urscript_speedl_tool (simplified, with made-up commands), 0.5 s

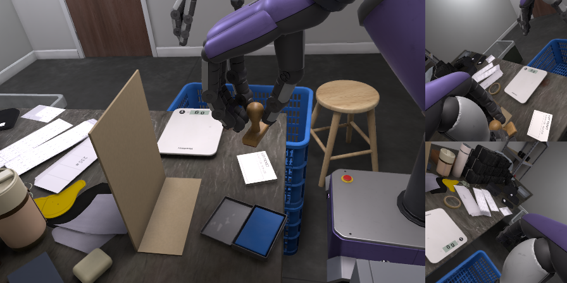R -26 339 990, 0 100 0, -100 0 -10, 168, tips 26 -19 216, 37 182 218, 7 183 219, -22 184 213, -49 181 180. L 48 319 508, -2 100 2, 86 3 -50, 15, tips 26 -58 218, 37 -98 220, 7 -101 219, -22 -95 213, -48 -98 191. Camera 546, -6 60 80, 100 10 0

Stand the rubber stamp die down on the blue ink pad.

right: speedl(in_tool([0.000, 0.000, 0.000, 0.00, 0.00, 0.00]), a=5)
right: rq_move(0)
right: set_thumb([0.000, 0.000, 0.000])
right: set_index([0.000, 0.000, 0.000])
right: set_middle([0.000, 0.000, 0.000])
right: set_ring([0.000, 0.000, 0.000])
right: set_little([0.000, 0.000, 0.000])
left: speedl(in_tool([-0.136, 0.070, 0.135, 0.00, -0.01, 0.02]), a=5)
left: rq_move(255)
left: set_thumb([0.000, 0.000, 0.000])
left: set_index([0.000, 0.000, 0.000])
left: set_middle([0.000, 0.000, 0.000])
left: set_ring([0.000, 0.000, 0.000])
left: set_little([0.000, 0.000, 0.000])
